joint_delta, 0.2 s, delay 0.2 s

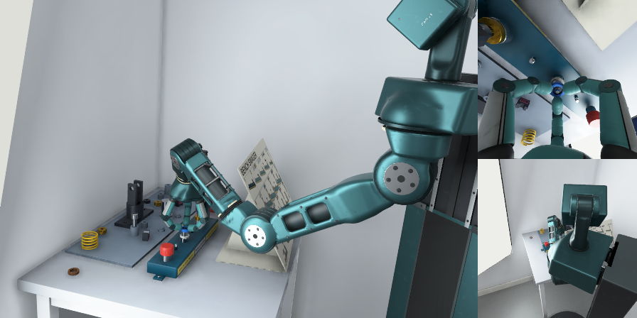R joints 54 49 80 -35 -104 -136, 351 -473 64, 0 0 -100, 41 91 0, 20, tips 0 -18 136, 16 9 136, -16 9 136. Torso joints 520. Base. Camera 722 580 563, -43 -87 -25, -90 42 8

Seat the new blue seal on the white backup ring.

R500495492502511507485t500510494i486492490m513492490 B500500500
